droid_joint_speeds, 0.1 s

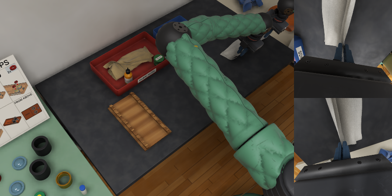R joints 84 82 -95 121 75 -71 -49, 636 -497 55, 21 0 -98, 98 0 21, 2. L joints 97 -3 -108 97 82 -73 12, 629 -305 56, 21 0 -98, -98 0 -21, 8. Torso joints 674. Base. Camera 106 683 1091, 46 -37 -81, -62 -78 0

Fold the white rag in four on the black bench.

[-0.07, 0.11, -0.03, 0.14, -0.23, 0.18, 0.10, 1.00, 0.05, -0.05, -0.12, 0.12, -0.19, 0.06, 0.24, 1.00, -0.011, 0.000, 0.000, 0.00]
